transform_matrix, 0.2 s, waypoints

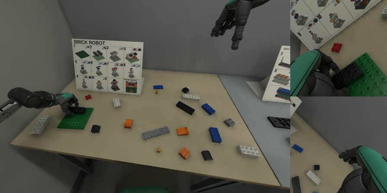R 493 -267 366, 0 0 -100, 100 0 0, 96, tips 15 -12 123, 21 106 124, 4 106 125, -13 107 122, -28 104 102. L 494 351 26, 0 -1 -100, -99 12 0, 20, tips 16 -22 124, 15 -71 125, 6 -44 66, -10 -42 58, -22 -41 52. Base. Head -2 40. Camera 125 -3 481, 71 -3 -71, -4 -100 0
right matrix: 0.000 1.000 -0.002 0.493 1.000 0.000 0.001 -0.267 0.001 -0.002 -1.000 0.366; gripper: 0.096; thumb: 0.015 -0.012 0.123; index: 0.021 0.106 0.124; middle: 0.004 0.106 0.125; ring: -0.013 0.107 0.122; little: -0.028 0.104 0.102
left matrix: -0.122 -0.993 -0.001 0.494 -0.992 0.122 -0.010 0.351 0.010 0.000 -1.000 0.026; gripper: 0.020; thumb: 0.016 -0.022 0.124; index: 0.015 -0.071 0.125; middle: 0.006 -0.044 0.066; ring: -0.010 -0.042 0.058; little: -0.022 -0.041 0.052
base: 0.000 0.000 0.000
head: -0.037 0.694

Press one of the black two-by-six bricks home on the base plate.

right matrix: 0.000 1.000 0.000 0.492 1.000 0.000 0.000 -0.267 0.000 0.000 -1.000 0.366
left matrix: -0.122 -0.993 -0.001 0.494 -0.992 0.122 -0.010 0.351 0.010 0.000 -1.000 0.034; thumb: 0.015 -0.022 0.124; index: 0.015 -0.072 0.125; middle: 0.006 -0.044 0.072; ring: -0.010 -0.041 0.064; little: -0.022 -0.040 0.056
